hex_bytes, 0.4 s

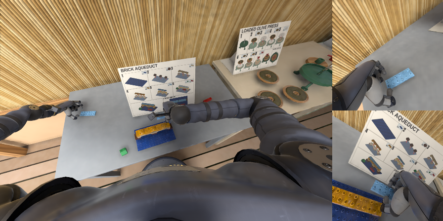R -4 548 284, -12 99 -2, -17 0 99, 16, tips 17 25 107, 18 67 108, 6 46 63, -10 42 56, -22 42 51. L -548 623 345, 24 97 0, 0 0 -100, 27, tips 16 -18 106, 16 -76 108, 6 -44 74, -10 -40 66, -22 -39 60. Base. Head -8 60. Camera 1386, 0 87 50, 100 0 0

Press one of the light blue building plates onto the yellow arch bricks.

C3863A8748277D86E9FE0800800800800800800800800800800800800800800800800800800800800800B76800800800800800800800800800800800800800800800800800800800800
